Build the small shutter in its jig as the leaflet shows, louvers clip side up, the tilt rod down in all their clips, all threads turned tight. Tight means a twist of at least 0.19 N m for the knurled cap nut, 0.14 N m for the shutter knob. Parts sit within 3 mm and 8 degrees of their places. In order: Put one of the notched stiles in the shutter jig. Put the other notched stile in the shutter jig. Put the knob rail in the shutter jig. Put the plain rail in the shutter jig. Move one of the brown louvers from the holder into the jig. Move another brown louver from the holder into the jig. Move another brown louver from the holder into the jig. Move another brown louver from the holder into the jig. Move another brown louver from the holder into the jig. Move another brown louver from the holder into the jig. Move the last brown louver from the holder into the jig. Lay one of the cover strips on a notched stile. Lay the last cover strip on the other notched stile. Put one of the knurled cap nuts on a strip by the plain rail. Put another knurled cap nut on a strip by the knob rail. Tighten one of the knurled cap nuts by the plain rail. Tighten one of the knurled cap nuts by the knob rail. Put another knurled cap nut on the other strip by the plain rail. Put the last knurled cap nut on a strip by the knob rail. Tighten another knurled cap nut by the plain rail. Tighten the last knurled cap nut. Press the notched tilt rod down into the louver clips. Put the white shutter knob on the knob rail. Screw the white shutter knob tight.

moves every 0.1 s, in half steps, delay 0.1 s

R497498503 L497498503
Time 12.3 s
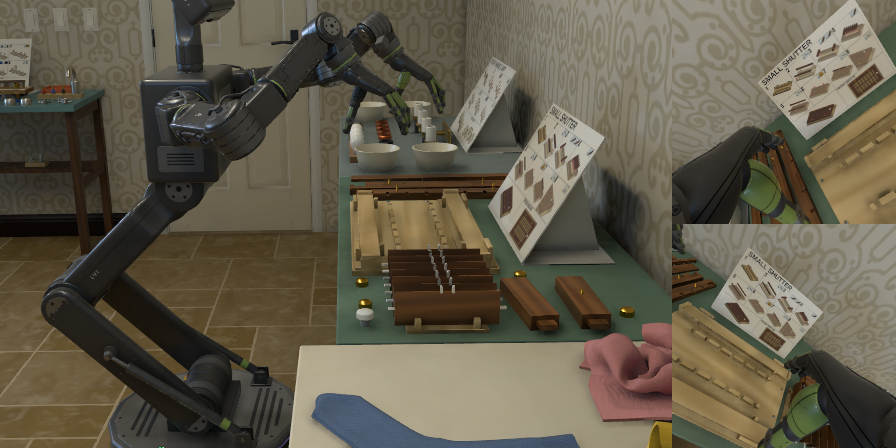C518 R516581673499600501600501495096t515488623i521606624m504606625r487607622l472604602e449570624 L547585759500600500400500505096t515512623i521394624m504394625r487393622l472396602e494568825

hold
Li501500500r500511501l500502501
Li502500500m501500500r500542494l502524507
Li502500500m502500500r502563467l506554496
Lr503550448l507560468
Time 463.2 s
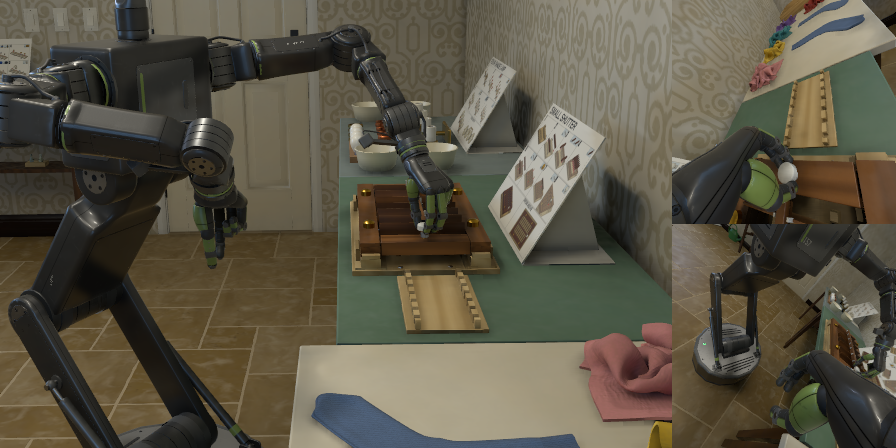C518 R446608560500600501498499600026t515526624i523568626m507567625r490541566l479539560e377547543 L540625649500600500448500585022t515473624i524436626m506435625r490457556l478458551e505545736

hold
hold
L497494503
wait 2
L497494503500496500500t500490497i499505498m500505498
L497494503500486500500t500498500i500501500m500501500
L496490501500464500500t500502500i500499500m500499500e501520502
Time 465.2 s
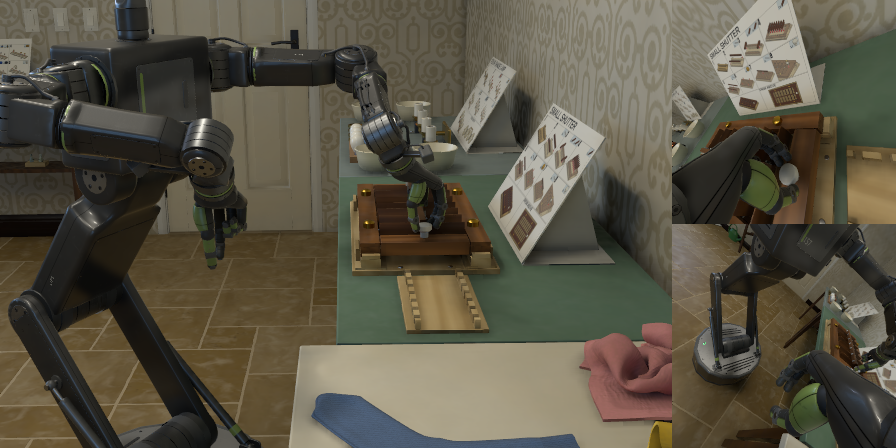C518 R446609559500600501498499600026t515526624i523568626m507567625r490541566l479539560e377547543 L540625649500600499426499432033t515477624i524429626m506430625r490460565l479461559e507554704

hold
hold
hold
hold
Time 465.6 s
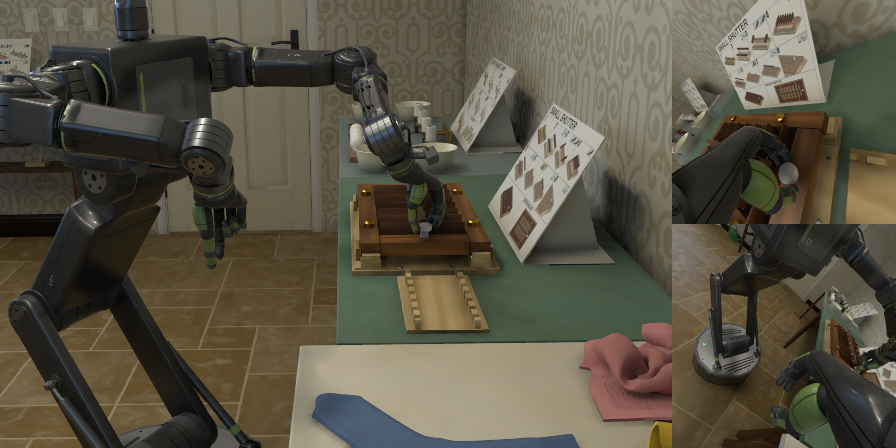C518 R446608559500600501498499600026t515526624i523568626m507567625r490541566l479539560e377547543 L540625649500600499427500431033t515477624i524429626m506430625r490460566l478461560e507554704

L500500503
L501500504
hold
L500498503
hold
Lt500495500i500507499m500504500
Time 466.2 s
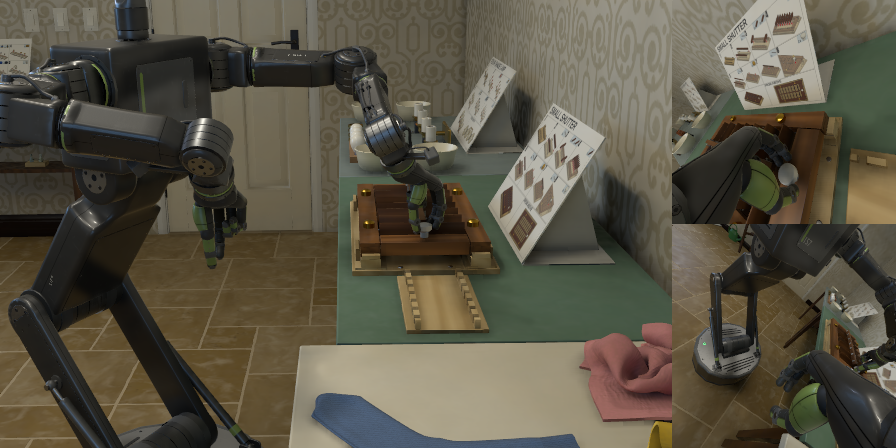C518 R446608559500600501498499600026t515526624i523568626m507567625r490541566l479539560e377547543 L541625650500600499427500431033t515477624i524429626m506430625r490460566l478461560e507554704

hold
Lt500495500i500506500m500504500
Lt500501500i500502500m500504500
Li500499500m500505500
Lt500495499i499503499m500501500
Lt501488498i499505499m500501499r500500498l501500498
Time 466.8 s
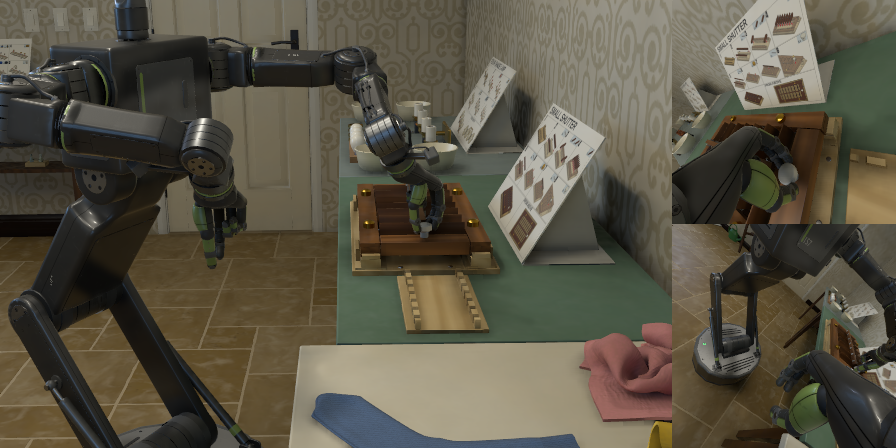C518 R446608559500600501498499600026t515526624i523568626m507567625r490541566l479539560e377547543 L541625650500600499427500431026t515476625i524435625m506435626r490460566l478461560e507554704

Lr500500497
L500498503498506501500t501488497m500503498r500500497l501500497
L500498503498540501500i499506498m500504498r500500497
L498498501500576500500r500500497l500500498
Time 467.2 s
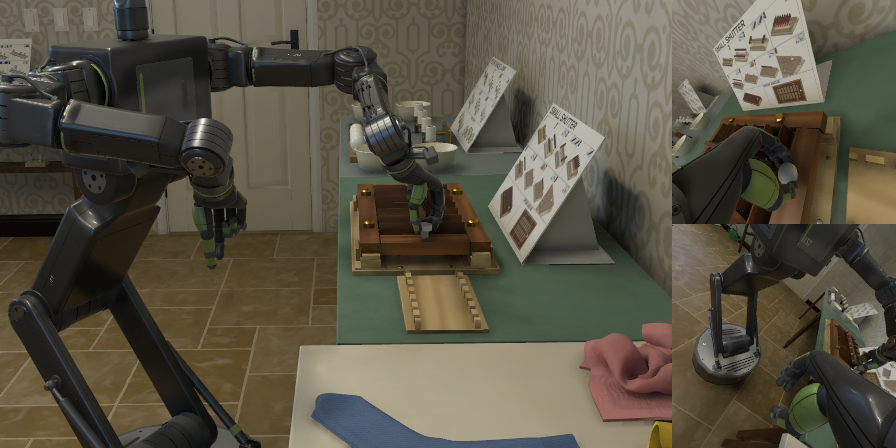C518 R446609559500600501498499600026t515526624i523568626m507567625r490541566l479539560e377547543 L541625649500600499419499441023t515473624i524435626m506434625r490460562l479461557e507554707

L497498503500590500500i499507498r500500497l500500498e504484569
L497498503500594500500t500488497m500505499r500500497l500500498
L498498501498594501500t500486496i499508498m500506498l500499498e496488578
L498498501498594501500r500499497l500499498
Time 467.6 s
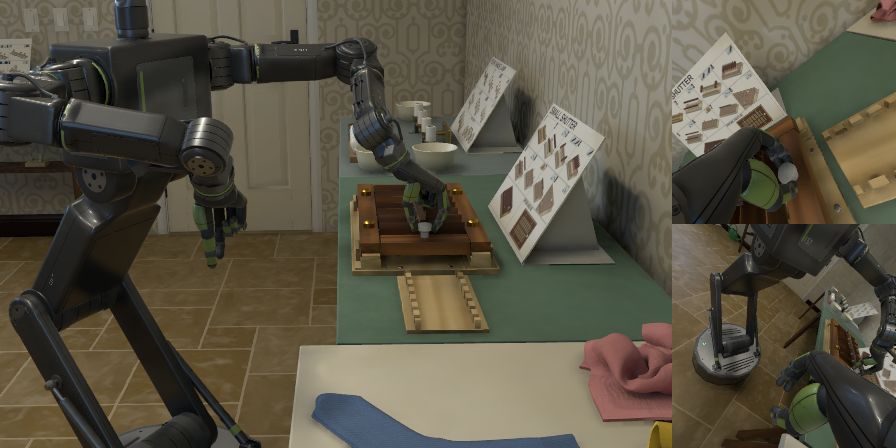C518 R446608560500600501498499600026t515526624i523568626m507567625r490541566l479539560e377547543 L540625649499600500400499507023t515473624i524436625m506435625r490460559l479460554e508550723

L497498503497594500500t500485496l500499498e490490564
L498498504497592500500i499508498l500499498
L498498501498578501500r499499499
L500500503500566500500e496484511
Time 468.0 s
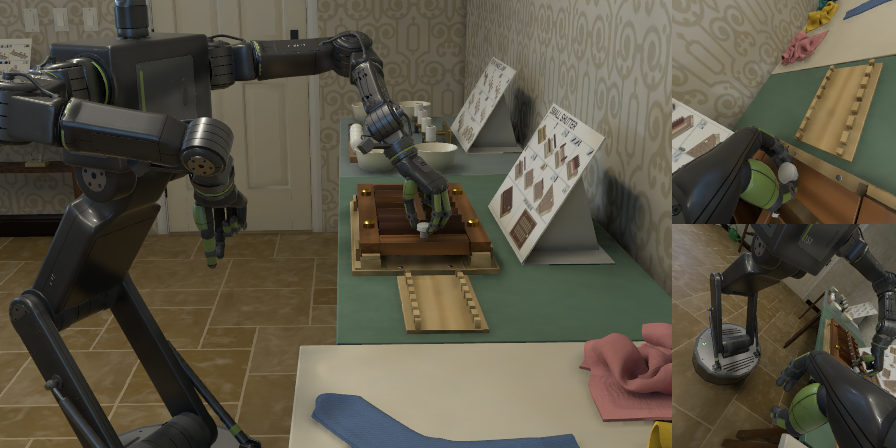C518 R446608560500600500498499600026t515526624i523568626m507567625r490541566l479539560e377546543 L540625649499600500422499562023t515472624i524436625m506435625r490459557l478459552e506549733

L500498503499558498500
L500498503497538500500r500498499
L501498502
L501498502500502500500
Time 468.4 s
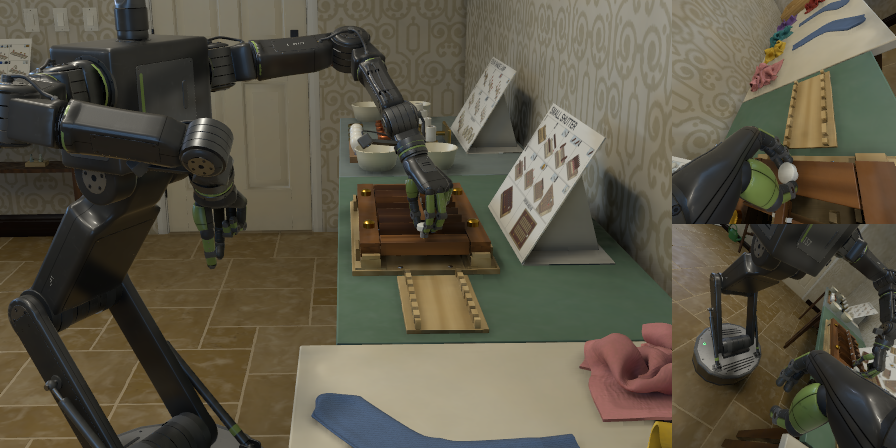C518 R446608560500600501498499600026t515526624i523568626m507567625r490541566l479539560e377547543 L540625649500600500448500586023t515472624i524436625m506435625r490457556l478459551e505546736

L498498501
hold
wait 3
L496498501
hold
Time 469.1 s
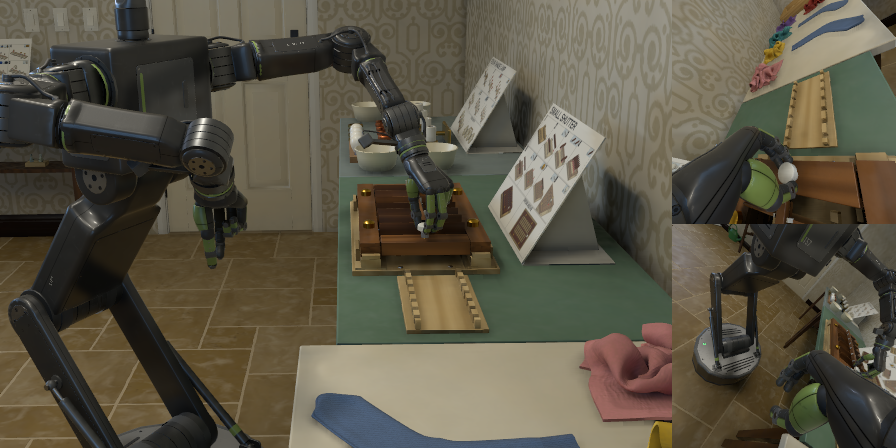C518 R446608560500600501498499600026t515526624i523568626m507567625r490541566l479539560e377547543 L540625649500600500448500586023t515472624i524436625m506435625r490457556l478459551e505546736

hold
L498496501500494500500t501488497i499507498m500505498
L497496503500484500500t500495499i500503499m500502499
L496492501500464500500t500501500i500499500m500499500e502510496
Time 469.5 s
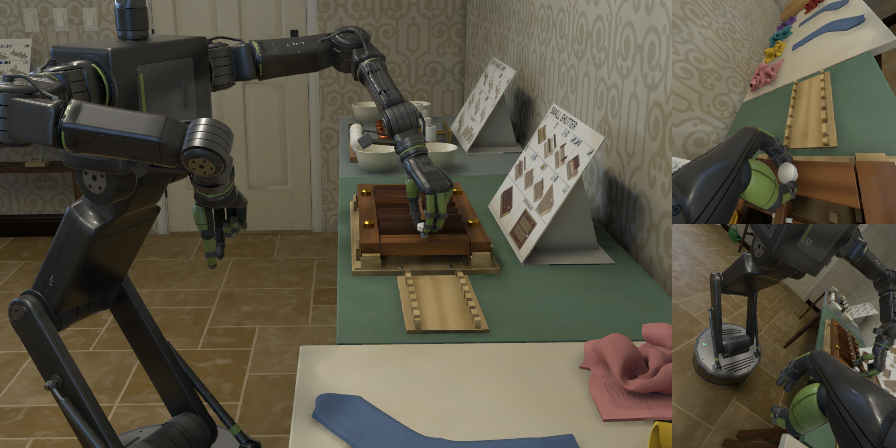C518 R446608560500600501498499600026t515526624i523568626m507567625r490541566l479539560e377547543 L540625649500600500445500584023t514472624i524436625m507434625r490457556l478459551e505546736

L498488501501442502500t501503500i500497500m500498500e503528495
L501486502500426500500t501504500i500496500m500497500e506530482
L501490502499416498500e510518461
L499494498499410498500i500497500m500499500r500501502l500500502e512508442
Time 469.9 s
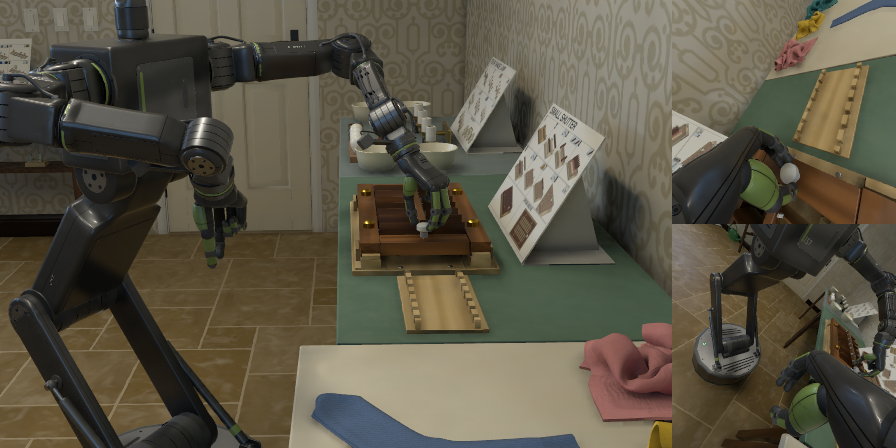C518 R446608560500600500498500600026t515526624i523568626m507567625r490541566l479539560e377547543 L540623650499600500418499557028t515475624i524433625m507432625r490457556l478459551e505550735

L499496498500408500500r500502504
L498500501503408500500i499499500r500503505l501502505
L498502501503408500500m500499500r500501506l500501503e505510411
L498506501501408502500l501502505e501506412
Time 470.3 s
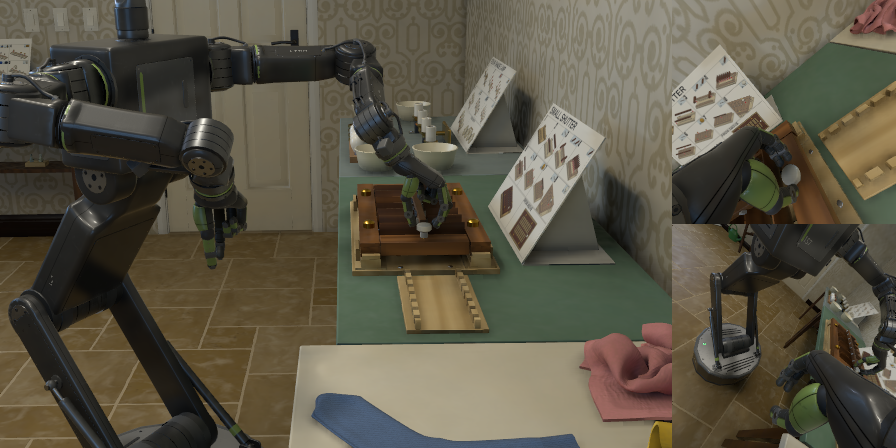C518 R446608559500600501498499600026t515526624i523568626m507567625r490541566l479539560e377547543 L540623649500600499401499483032t515477624i524430625m507431625r490460561l478460555e508553717

L497510503501408502500t500499500r500500504l501501503
L496510501501428502500r500500502e493516431
L496504501500466500500r500500502l500500501
Lr500500501
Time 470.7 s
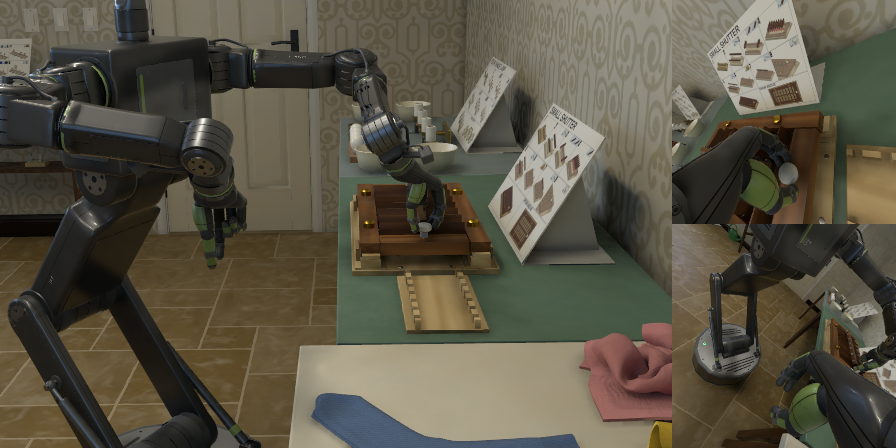C518 R446608559500600501498499600026t515526624i523568626m507567625r490541566l479539560e377547543 L540625649499600499425499434032t515476624i523430625m507430625r490460565l479461559e507555705

Ll500500501
hold
hold
Lt500495500i500505500m500505500
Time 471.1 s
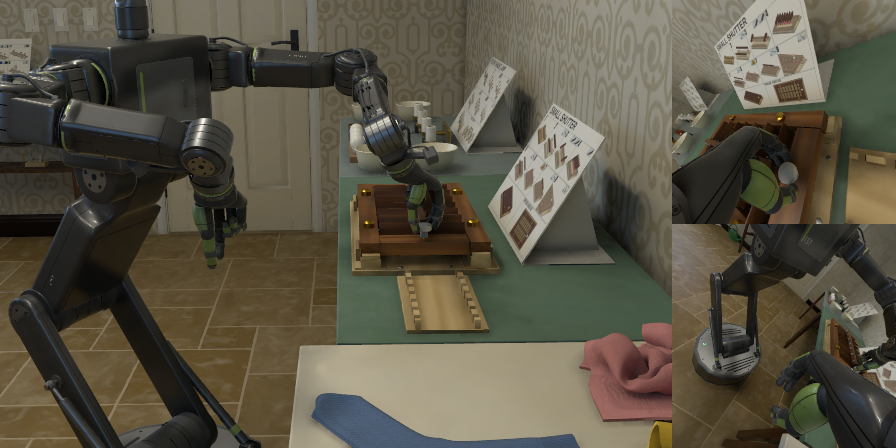C518 R446608560500600501498499600026t515526624i523568626m507567625r490541566l479539560e377547543 L540625649500600499427499432032t515476624i523430625m507430625r490460566l479461560e507555705

hold
Lt500495500i500505500m500505500
Lt500498500i500502500m500501500
Lt501493498i500504499m499503499r500500499l500500499
Lt501487496i499506498m499505498r500500497l501500497
L500500503500506500500t502485496i499507498m499506498
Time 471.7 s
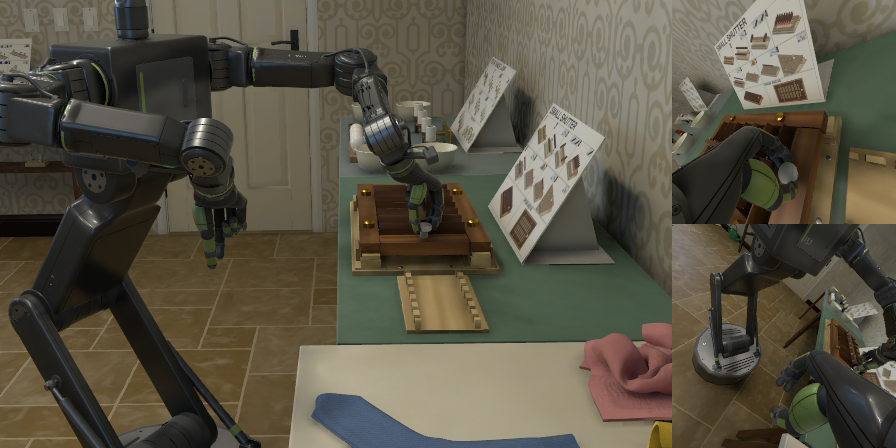C518 R446608559500600501498499600026t515526624i523568626m507567625r490541566l479539560e377547543 L540625649500600499427499432024t515472624i524434626m506433625r490460565l478461559e507555705

L501500502500538500500i499508498m500507497r500500497l501499497
L503498503500574500500r500500497l501499497
L503500503500590500500t501486496e505482570
L503500503500594500500t500486496m500506498r500500497l500500498
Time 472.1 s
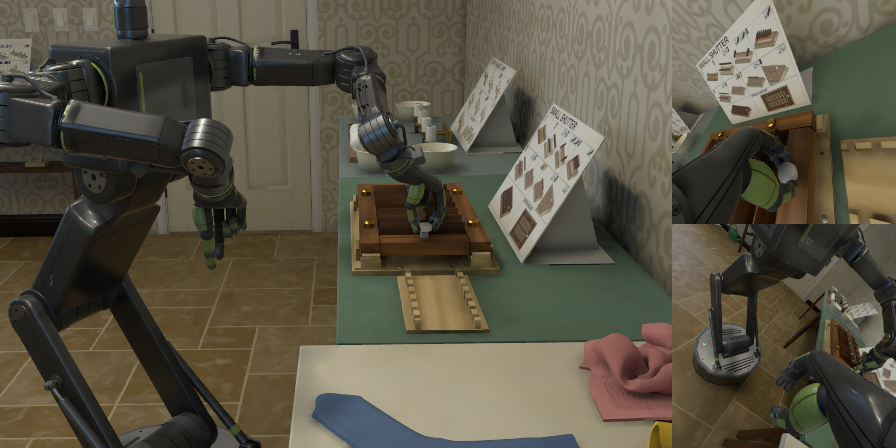C518 R445608559500600501498499600026t515526624i523568626m507567625r490541566l479539560e377547543 L540625649499600499411499455023t516472624i524435625m506434625r490460562l479460555e508554711

L500498503500594500500
L500500503498594501500r500499497l500500498e492490573
L498500501497594500500
L498500501497592500500
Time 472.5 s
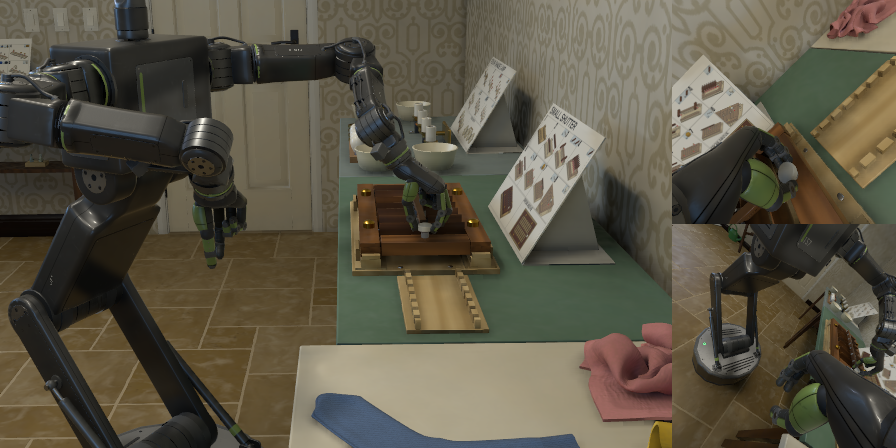C518 R446608560500600501498499600026t515526624i523568626m507567625r490541566l479539560e377547543 L540625649499600501406499534023t516472624i524435626m506434625r490459558l479460553e506550731

Re503504500 L498500501498578501500r500499498l500499499e492486532
L498500504500566500500e496476511
L497500503499558498500
L498498501499538498500t500486496r499499499l500499499
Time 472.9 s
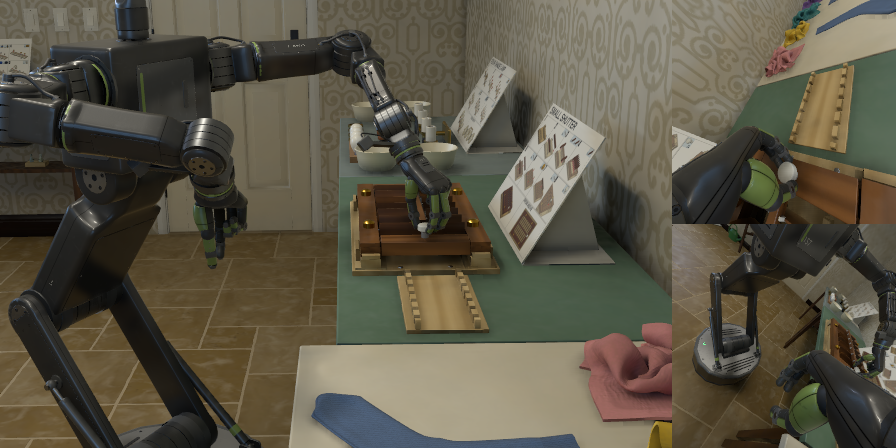C518 R446608560500600500498499600026t515526624i523568626m507567625r490541566l479539560e377547543 L540625649500600501439499579022t515472624i524435626m506434625r490458556l479459552e505547736

hold
hold
hold
L498498501500494500500t500491498i499505499m500504499
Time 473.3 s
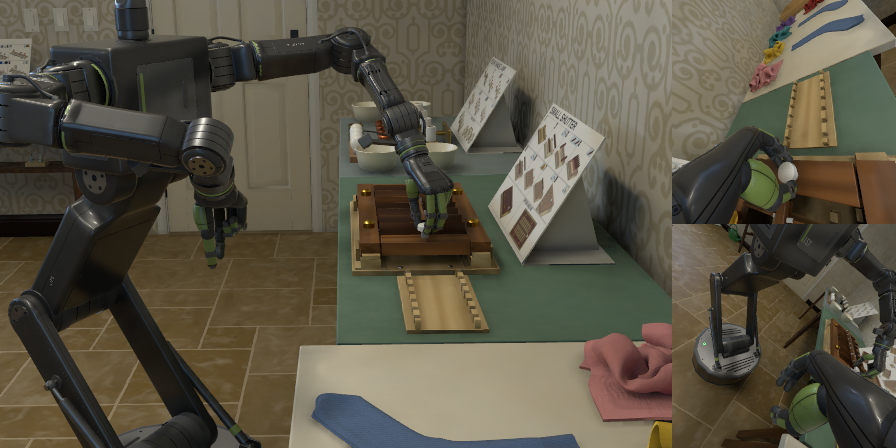C518 R446608560500600500498500600026t515526624i523568626m507567625r490541566l479539560e377547543 L540625649500600500448500586022t515472624i524435626m506434625r490457556l478458551e505547736

L498496501500484500500t500499500i500501500m500501500
L498494501501464502500t500502500i500498500m500498500
L498490501501442502500t501504500i500496500m500496500
L500488500499426498500
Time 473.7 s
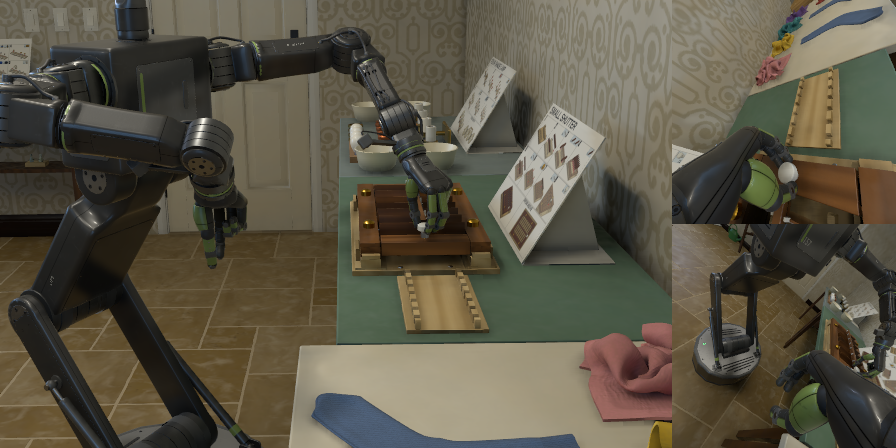C518 R446608560500600501498499600026t515526624i523568626m507567625r490541566l479539560e377547543 L540625649499600501437499577025t514473624i524434626m506433625r490457556l478458551e505547736

L500488500499416498500i500497500m500499500r500500501l500500501
L500492500500410500500t500501500r500501504l500501504
L500496500500408500500r501503505l501503504e511504427
L498500501502408499500r500502506l501502505
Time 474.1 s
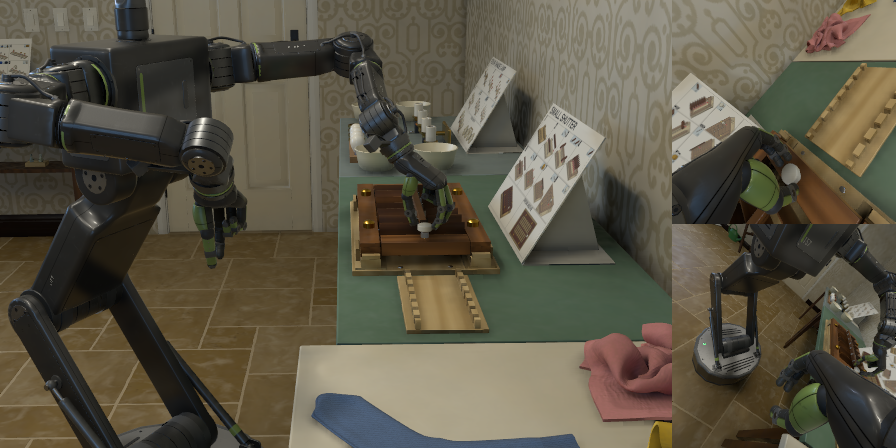C518 R446608560500600500498500600026t515526624i523568626m507567625r490541566l479539560e377547543 L540623649499600499402499518031t515476624i524430626m506430625r490458558l478459553e507549725

L498502501503408500500r500500503l500500503
L497506503501408502500r500500502l500500503e501520415
L497512503501408502500m500499500r500500502
L497510503500428500500r500500502l501500502
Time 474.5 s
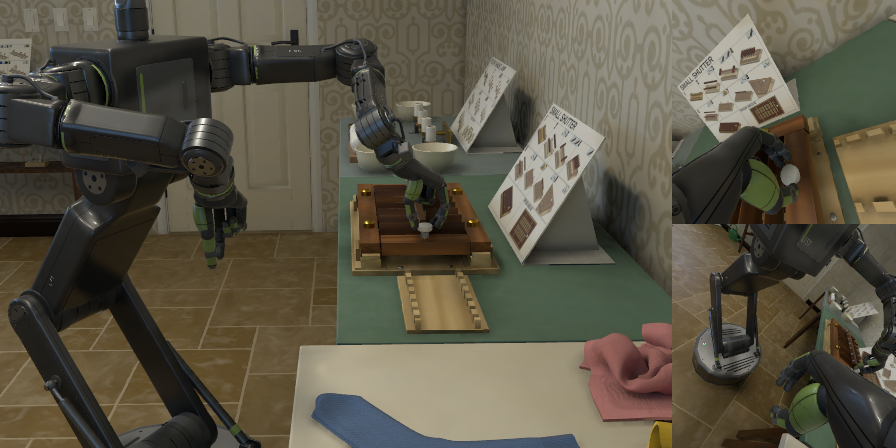C518 R446608559500600500498500600026t515526624i523568626m507567625r490541566l479539560e377547543 L541624649500600499413499451032t515476624i524430626m506430625r490460563l478461558e508553708

L496506501501466502500r500500502
Lr500500502
L500498503500500500500l500500501
hold
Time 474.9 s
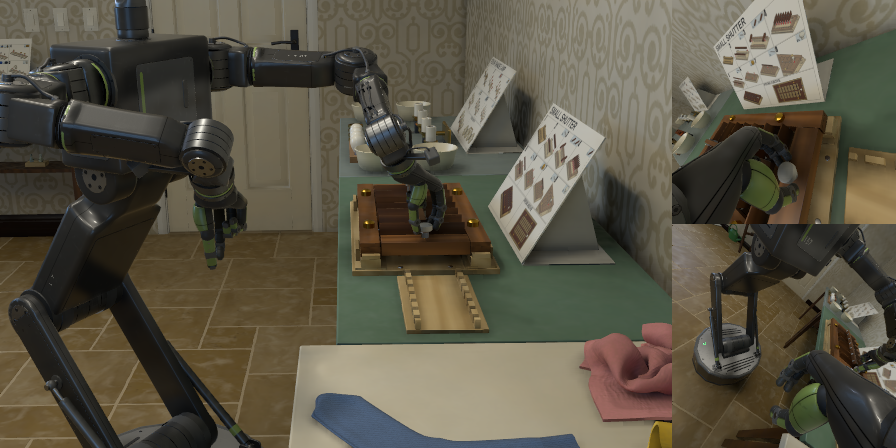C518 R446609559500600501498499600026t515526624i523568626m507567625r490541566l479539560e377547543 L540625649499600499427499432032t515476624i524430626m506430625r490460565l479461559e507555704

Lt500495500i500506500m500505500
hold
Li500507500m500505500
Lt500501500i500507500m500501500
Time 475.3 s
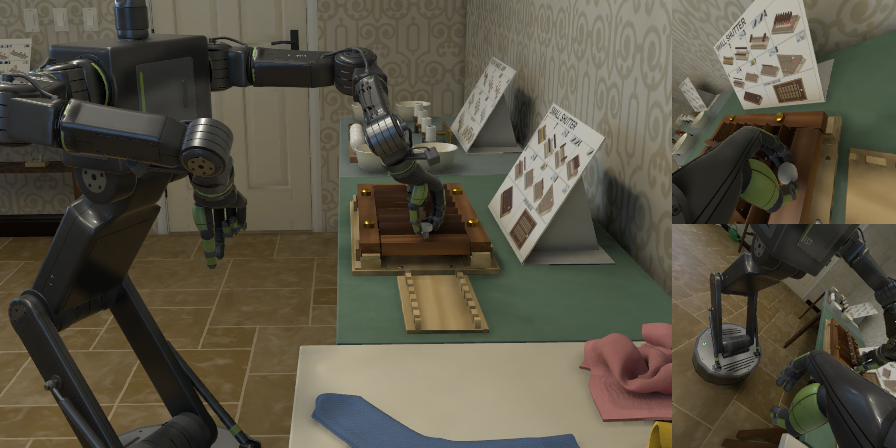C518 R446608559500600501498499600026t515526624i523568626m507567625r490541566l479539560e377547543 L541625649500600499427499432025t515474625i524434626m506433626r490460566l479461560e507555704

Lt500495499i499504499m500502499l500500499
Lt501489497i499505498m500505498r500500497l500500497
Lt501487497l501500497
Lt501489497r500500497
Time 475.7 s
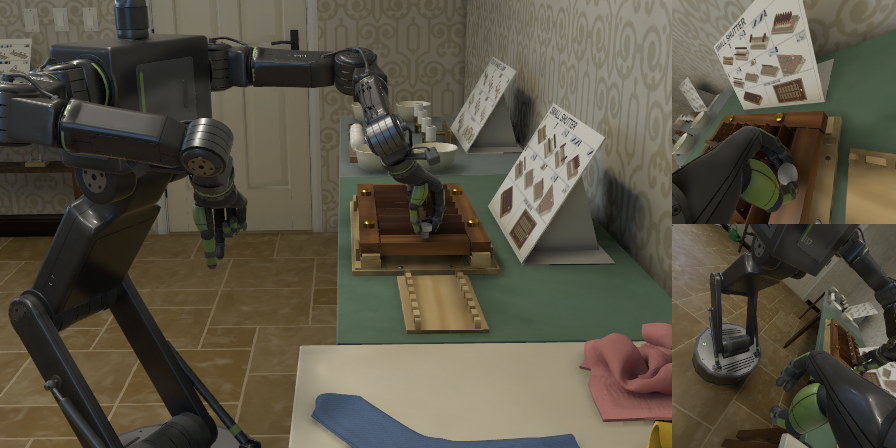C518 R446608559500600501498499600026t515526624i523568626m507567625r490541566l479539560e377547543 L541625649500600499427499432023t515473624i524436626m506435625r490460564l479461557e507555704

L498498504500520500500t501489498i499506499r500500497l501499498e503488510
L501498504500558500500l501500498
L499498506500586500500r500500497l500500498
L499498506499592498500t500487497i499506498m500505499r500500497l500500498e503486577
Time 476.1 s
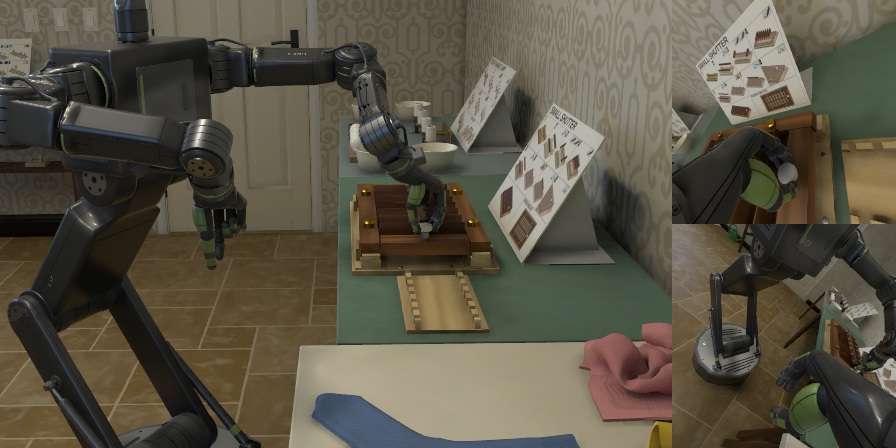C518 R445608559500600501498499600026t515526624i523568626m507567625r490541566l479539560e377548543 L540625649499600500407499463023t516473625i524436626m506435625r490460561l479460555e508552713

L500500503499594498500t500486496i498507497m500506498l500500498
L500500503500596500500t500485496i498508497r500499497l500499498
Re501502502 L498500504500594500500l500499498e491490572
L498498504498592501500
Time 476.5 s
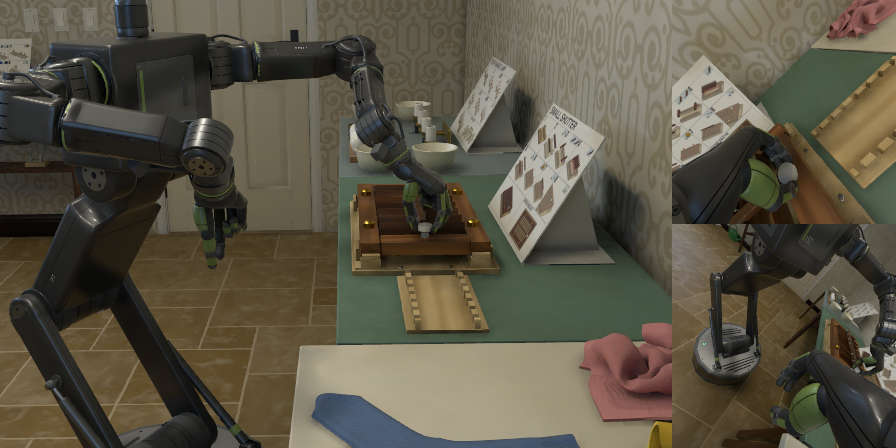C518 R446609559500600501498499600026t515526624i523568626m507567625r490541566l479539560e377546543 L540625649500600500406500533023t516473624i524436626m506435625r490459557l479459552e507549729

L498498504498586501500r499499499l500499499e489488547
L500500503498572501500e493480523
L500500503500560500500
L500498503499550498500t499486496r500498499
